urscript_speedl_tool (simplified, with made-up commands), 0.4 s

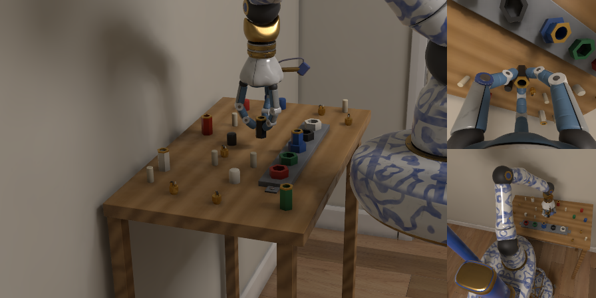R 65 564 1503, -1 100 1, -42 0 -91, 17, tips 0 -15 146, 14 8 146, -15 9 146. Base. Camera 625, -1 38 92, 100 3 0

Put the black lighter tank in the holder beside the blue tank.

speedl(in_tool([0.150, -0.109, -0.024, 0.01, 0.02, -0.16]), a=5)
rq_move(253)
set_thumb([0.000, 0.012, -0.005])
set_index([-0.014, -0.008, -0.010])
set_middle([0.014, -0.009, -0.010])
set_base([0.000, 0.000, 0.000])
